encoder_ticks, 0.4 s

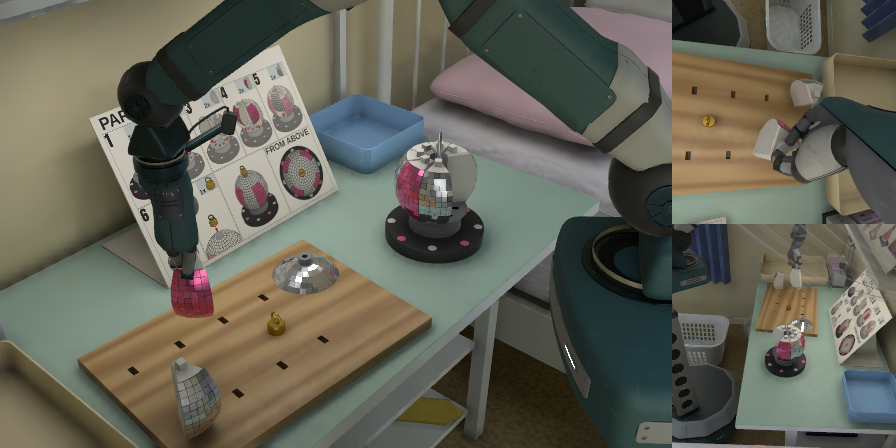R joints 13 44 84 52 -111, 603 -159 210, 9 -60 -80, -12 79 -60, 0, tips 17 49 120, 17 71 108, 6 44 74. Torso joints 691. Base. Camera 351 735 833, 5 -84 -55, -100 -5 -1
2191,2548,3001,2641,783,0,17,49,120,17,71,108,6,44,74,691,0,0,2048

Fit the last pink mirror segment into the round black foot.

2273,2493,3103,2601,1242,0,18,55,117,17,68,107,6,44,73,691,0,0,2048
